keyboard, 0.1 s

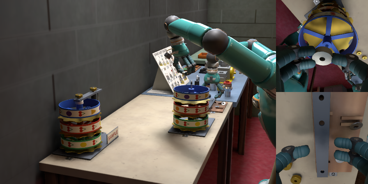R 413 547 2025, 0 100 0, 95 0 -32, 37, tips 0 -28 130, 12 27 131, -12 26 131. L 213 327 1619, 28 96 7, -52 8 85, 23, tips 0 22 130, 12 -18 131, -12 -17 131. Base. Camera 597, 0 24 97, 100 1 0

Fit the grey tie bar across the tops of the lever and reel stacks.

R> x1 L> d9 f3 w7 x15
